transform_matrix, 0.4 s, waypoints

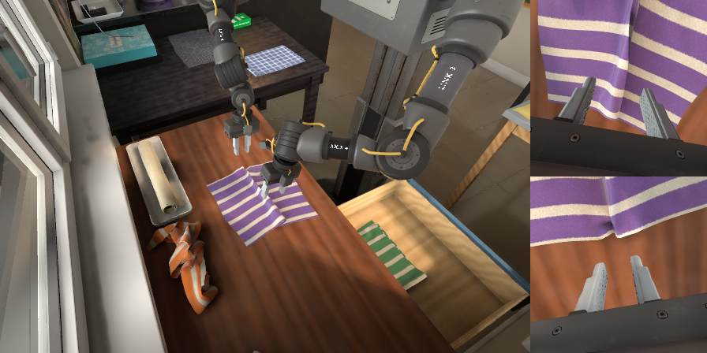R 477 -100 870, 15 10 -98, 99 -4 14, 30. L 481 122 874, 21 -8 -97, -98 3 -22, 55. Camera 783 602 1606, -32 -57 -76, -86 51 -1
right matrix: 0.025 0.989 0.146 0.477 0.994 -0.041 0.105 -0.100 0.110 0.142 -0.984 0.870; gripper: 0.030
left matrix: -0.046 -0.976 0.214 0.481 -0.997 0.030 -0.076 0.122 0.068 -0.217 -0.974 0.874; gripper: 0.055

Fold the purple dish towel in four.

right matrix: 0.031 0.997 0.065 0.485 0.991 -0.039 0.126 -0.061 0.129 0.061 -0.990 0.854
left matrix: -0.033 -0.961 0.274 0.480 -0.999 0.025 -0.032 0.158 0.024 -0.275 -0.961 0.865; gripper: 0.058
